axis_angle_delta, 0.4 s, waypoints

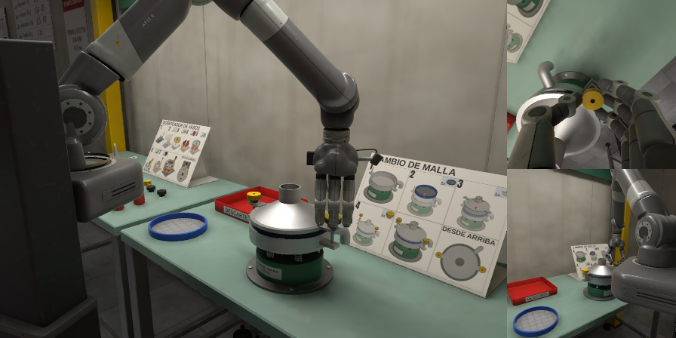R 347 -475 197, 0 0 -100, -98 -21 0, 32, tips 0 -27 175, 30 20 176, 0 29 178, -30 19 176. Base. Camera -536 -652 542, 89 38 -25, 39 -92 -2

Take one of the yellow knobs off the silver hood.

position: -0.3 0.0 0.0; rotation: 0.00 -0.01 1.00 55.1; gripper: 1.8; thumb: 0.0 0.9 -0.3; index: 0.0 0.0 0.0; middle: 0.0 -0.9 -0.2; ring: 0.0 0.0 0.0
base: 0.0 0.0 0.0
